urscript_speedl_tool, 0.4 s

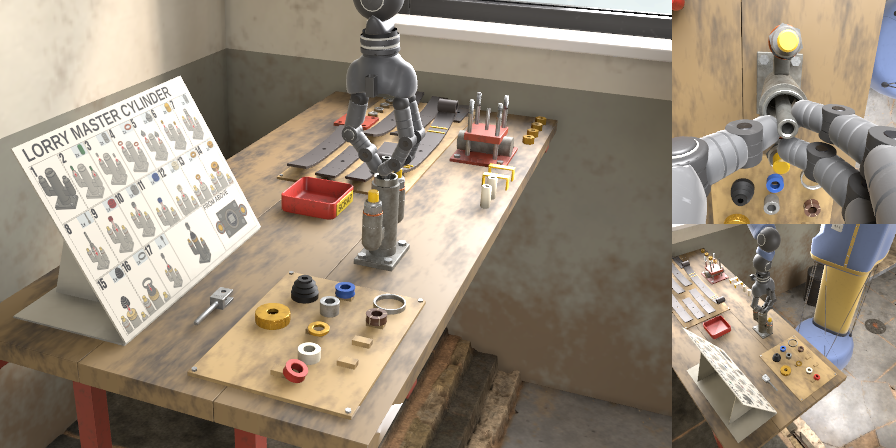R 86 462 1262, 7 100 2, 92 -6 -39, 2, tips 0 -14 176, 15 15 178, -15 6 176. Base. Camera 629, 1 41 91, 100 -2 0

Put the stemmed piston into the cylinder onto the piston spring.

speedl(in_tool([0.000, 0.000, 0.001, 0.00, 0.00, 0.00]), a=5)
rq_move(54)
set_thumb([0.000, -0.175, 0.019])
set_index([0.000, 0.179, 0.019])
set_middle([0.000, 0.170, 0.016])
set_base([0.000, 0.000, 0.000])
